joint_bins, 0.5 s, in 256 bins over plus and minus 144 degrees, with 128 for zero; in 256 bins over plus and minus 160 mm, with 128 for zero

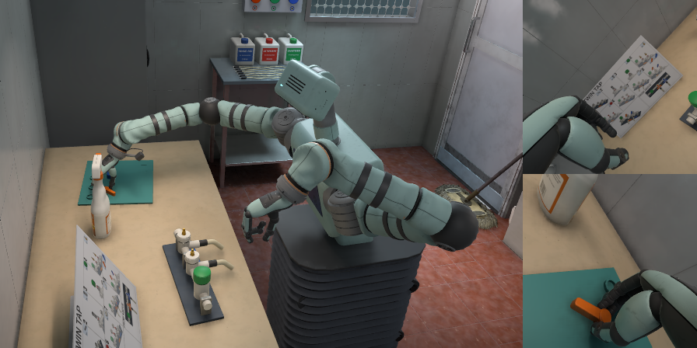R joints 77 68 -64 64 112 -52 -2, 693 -374 20, 0 -1 -100, 92 40 -1, 15, tips 13 24 105, 20 50 105, 5 52 105. L joints 87 130 -37 126 139 -86 58, 399 360 332, 0 0 -100, -100 -1 0, 9, tips 12 -24 104, 13 -55 105, 6 -36 62. Torso joints 127. Base. Camera 676 1163 973, -28 -82 -50, -96 27 8

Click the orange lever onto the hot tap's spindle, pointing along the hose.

128 128 128 128 128 128 128 0 129 135 127 127 128 127 128 125 127 128 128 128 128 128 128 128 29 128 128 128 128 128 128 128 128 128 128 128 128 128
